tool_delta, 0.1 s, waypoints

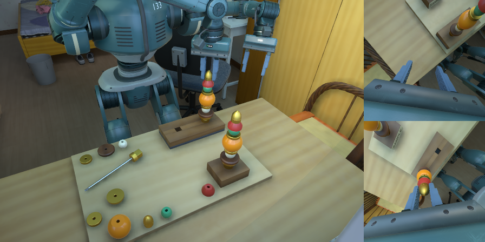R 86 390 734, 0 100 0, -96 0 28, 25. L 265 435 855, -17 91 -38, -91 0 41, 60. Base. Camera 1404, 0 62 79, 100 0 0

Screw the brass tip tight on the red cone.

R500500500500500529510 L501500500500500500500 B500500500
